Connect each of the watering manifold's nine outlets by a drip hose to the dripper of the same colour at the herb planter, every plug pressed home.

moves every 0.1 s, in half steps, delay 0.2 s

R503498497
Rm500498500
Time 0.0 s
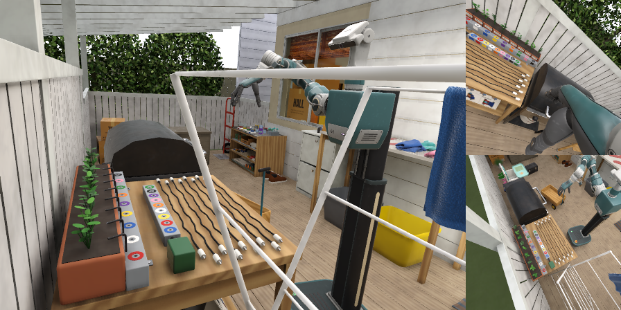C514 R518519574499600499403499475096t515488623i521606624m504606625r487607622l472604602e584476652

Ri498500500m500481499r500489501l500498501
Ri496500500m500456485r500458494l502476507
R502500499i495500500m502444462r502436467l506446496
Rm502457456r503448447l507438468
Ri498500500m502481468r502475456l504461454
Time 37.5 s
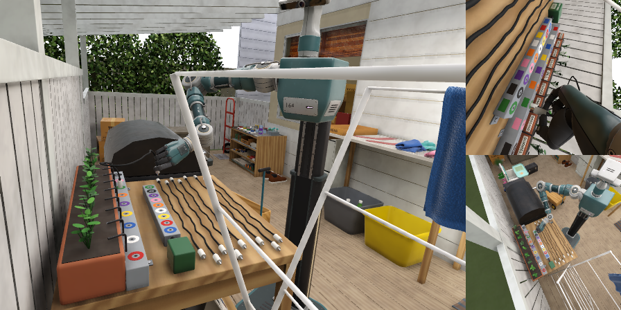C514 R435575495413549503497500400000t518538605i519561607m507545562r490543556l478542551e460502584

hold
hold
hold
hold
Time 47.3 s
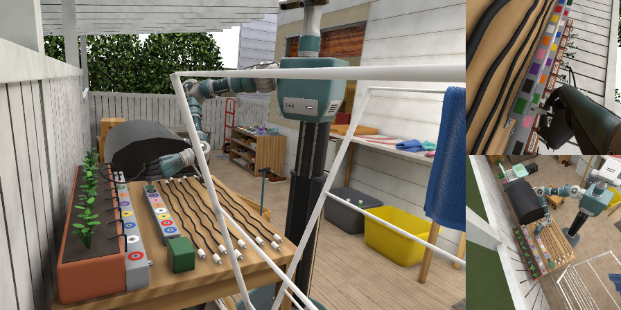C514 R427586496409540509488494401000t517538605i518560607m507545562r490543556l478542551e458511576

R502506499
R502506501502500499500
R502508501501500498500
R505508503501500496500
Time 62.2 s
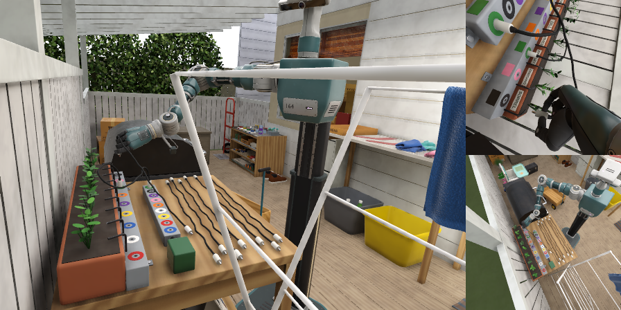C514 R395568511411544514484501401002t518534606i520557608m507545562r490543556l478542550e463494590

hold
hold
hold
hold
hold
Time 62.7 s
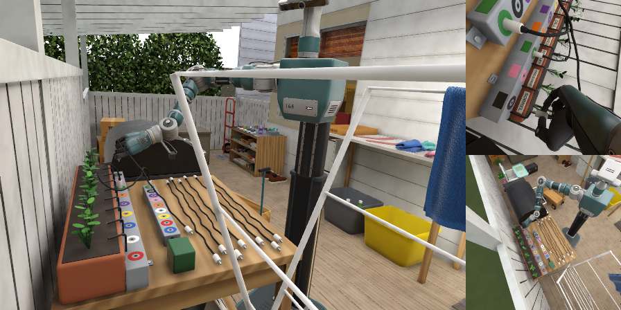C514 R394570511411544514484500401002t518534606i520557608m507545562r490543556l478542550e462495589

hold
R504496501
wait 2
R502498499
R500506500498500501500
R499518498496500501500
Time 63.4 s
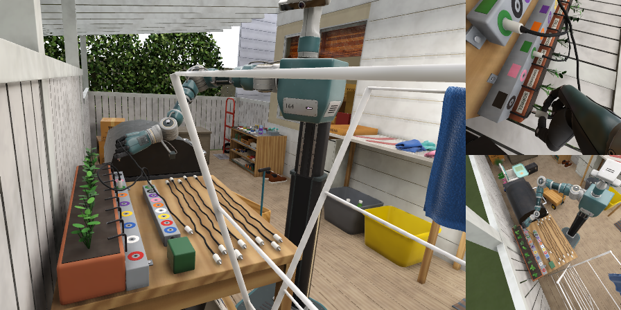C514 R394570511411543514484500401002t518534606i520557608m507545562r490543556l478542550e462495589

R498532499494500502500
R496546499490500503500
R496546501490500503500
R502536499492500500500
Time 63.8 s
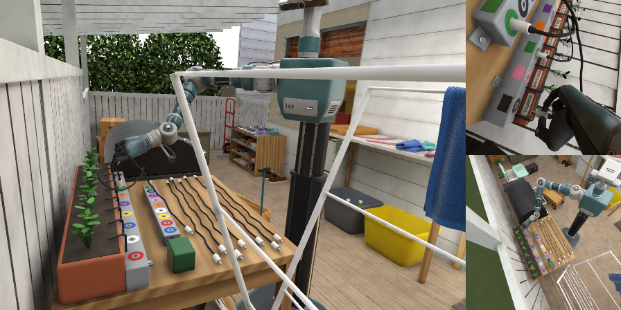C514 R393576511411543512484496401002t518534607i520557608m507545562r490543556l478542550e460497585

R504520499
hold
hold
hold
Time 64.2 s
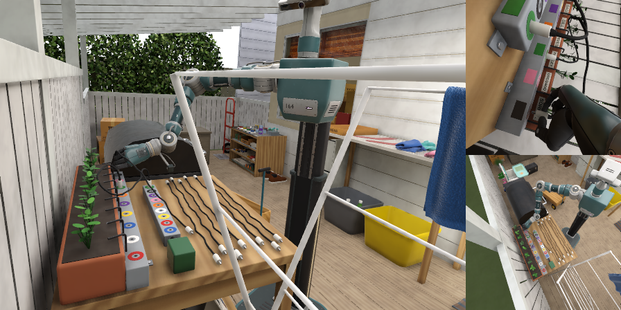C514 R393582511411544511484492402002t518534607i520557608m507545562r490543556l478542550e459500582

R502502499t500508496i500491495
R501506498t501509496i501491495
R503508497
R504506499
R502506501i501490495
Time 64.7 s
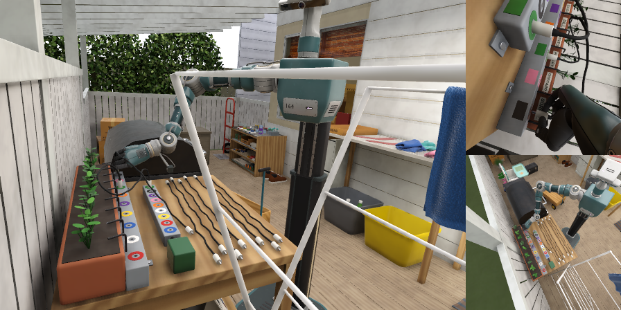C514 R393583510411544511484492402002t518534606i519557608m507545562r490543556l478542550e458500581

R501508504t501510495i501489494
R503508505t502512494i502488493
R507510504t502514493i503486492
R505510505498500501500t502516492i503485491
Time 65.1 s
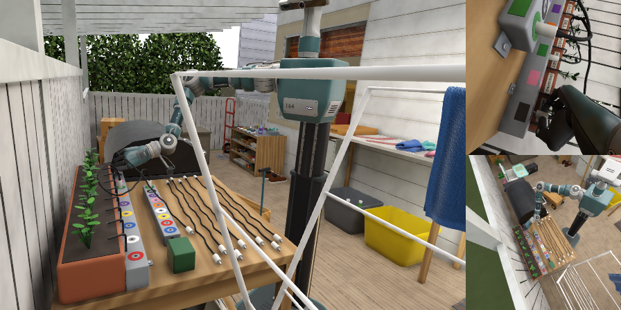C514 R393584510411543511484492402002t517534606i518557608m507545562r490543556l478542550e458501580

R503510503t503517490i504483489
Rt504519489i504481487
hold
hold
